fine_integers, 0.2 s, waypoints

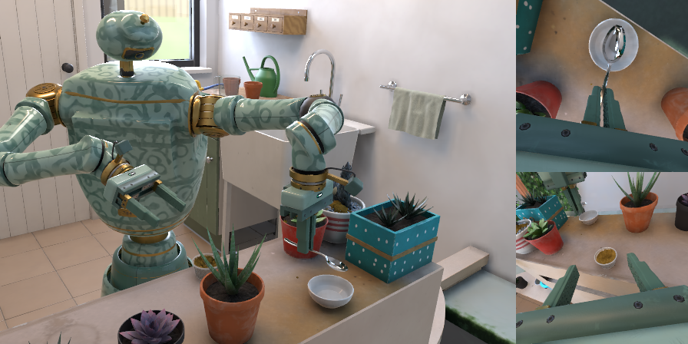R 489 229 83, 31 86 -41, 94 -34 -1, 74. L 527 512 62, 2 4 -100, 87 -50 0, 6. Camera 1299 503 476, -94 -11 -33, -13 99 4
48875,22855,8340,-18183,-12599,-11648,7396,52677,51167,6222,-27022,-15585,-521,632

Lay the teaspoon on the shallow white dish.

48858,22836,8342,-18176,-12594,-11667,7397,52875,51201,5450,-27029,-15579,-550,0
